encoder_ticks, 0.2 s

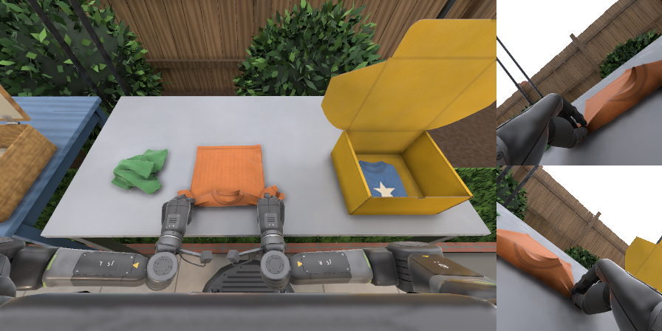R joints 25 29 -94 114 -55 -90 96, 338 -46 26, 65 1 -76, 76 1 65, 0, tips 14 39 124, 22 48 125, 4 50 126, -12 47 122, -28 49 109. L joints 32 53 -103 122 -56 -84 113, 334 190 26, 64 0 -77, -77 0 -64, 0, tips 16 -39 125, 22 -54 126, 2 -48 125, -12 -47 122, -28 -49 109. Torso joints 330. Base. Head 0 54. Camera 71 1 631, 57 0 -82, 0 -100 0
2331,2374,976,3341,1419,1027,3143,0,14,39,124,22,48,125,4,50,126,-12,47,122,-28,49,109,2408,2655,875,3434,1407,1090,3334,0,16,-39,125,22,-54,126,2,-48,125,-12,-47,122,-28,-49,109,330,0,0,2048,2049,2667

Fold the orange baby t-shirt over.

2332,2372,977,3338,1421,1029,3143,0,19,71,108,19,31,116,5,41,120,-12,47,122,-27,49,109,2410,2655,876,3431,1409,1093,3335,0,20,-72,107,19,-33,117,5,-39,120,-12,-47,122,-28,-49,109,330,0,0,2048,2049,2666
